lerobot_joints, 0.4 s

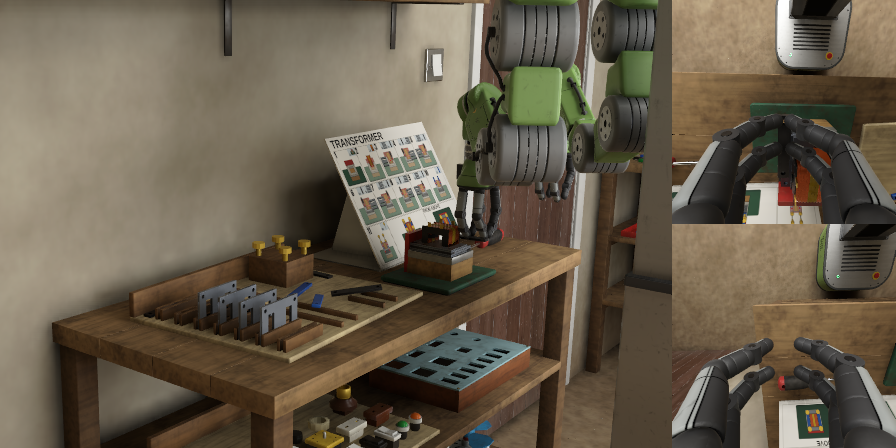R joints 50 -20 75 62 70 -159 -70, 333 -497 135, 0 0 -100, 0 100 0, 22, tips 18 -19 146, 18 19 147, -18 19 147, -18 -19 146. L joints -54 -2 67 42 54 -139 17, 349 -175 101, -3 1 -100, 0 100 1, 1, tips 19 8 145, 18 -9 145, -18 -9 146, -18 10 146. Torso joints 770. Base. Camera -526 1487 536, 58 -78 -22, -80 -60 2
{"right_j1.pos": 49.9, "right_j2.pos": -19.8, "right_j3.pos": 75.0, "right_j4.pos": 61.7, "right_j5.pos": 70.2, "right_j6.pos": -159.4, "right_j7.pos": -70.1, "right_grip.pos": 17, "right_thumb_x.pos": 18.5, "right_thumb_y.pos": -18.8, "right_thumb_z.pos": 146.3, "right_index_x.pos": 18.4, "right_index_y.pos": 19.2, "right_index_z.pos": 146.9, "right_middle_x.pos": -18.4, "right_middle_y.pos": 19.0, "right_middle_z.pos": 146.8, "right_ring_x.pos": -18.4, "right_ring_y.pos": -19.4, "right_ring_z.pos": 146.3, "left_j1.pos": -53.6, "left_j2.pos": -1.8, "left_j3.pos": 66.7, "left_j4.pos": 41.9, "left_j5.pos": 54.3, "left_j6.pos": -138.9, "left_j7.pos": 17.2, "left_grip.pos": 1, "left_thumb_x.pos": 18.5, "left_thumb_y.pos": 7.5, "left_thumb_z.pos": 145.3, "left_index_x.pos": 18.4, "left_index_y.pos": -9.2, "left_index_z.pos": 145.2, "left_middle_x.pos": -18.4, "left_middle_y.pos": -9.2, "left_middle_z.pos": 145.5, "left_ring_x.pos": -18.4, "left_ring_y.pos": 10.1, "left_ring_z.pos": 146.2, "t1.pos": 770.1, "forward.pos": 0.0, "left.pos": 0.0, "turn_left.pos": 0.0}

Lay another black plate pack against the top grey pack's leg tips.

{"right_j1.pos": 49.9, "right_j2.pos": -19.8, "right_j3.pos": 75.0, "right_j4.pos": 61.7, "right_j5.pos": 70.2, "right_j6.pos": -159.4, "right_j7.pos": -70.0, "right_grip.pos": 17, "right_thumb_x.pos": 18.5, "right_thumb_y.pos": -18.5, "right_thumb_z.pos": 146.4, "right_index_x.pos": 18.4, "right_index_y.pos": 18.9, "right_index_z.pos": 146.8, "right_middle_x.pos": -18.4, "right_middle_y.pos": 18.9, "right_middle_z.pos": 146.8, "right_ring_x.pos": -18.4, "right_ring_y.pos": -19.4, "right_ring_z.pos": 146.1, "left_j1.pos": -53.7, "left_j2.pos": -1.4, "left_j3.pos": 65.5, "left_j4.pos": 41.5, "left_j5.pos": 53.5, "left_j6.pos": -138.7, "left_j7.pos": 16.3, "left_grip.pos": 0, "left_thumb_x.pos": 18.5, "left_thumb_y.pos": -10.4, "left_thumb_z.pos": 135.3, "left_index_x.pos": 18.4, "left_index_y.pos": 17.8, "left_index_z.pos": 129.2, "left_middle_x.pos": -18.4, "left_middle_y.pos": 18.8, "left_middle_z.pos": 128.5, "left_ring_x.pos": -18.4, "left_ring_y.pos": -18.9, "left_ring_z.pos": 128.2, "t1.pos": 770.2, "forward.pos": 0.0, "left.pos": 0.1, "turn_left.pos": 0.0}
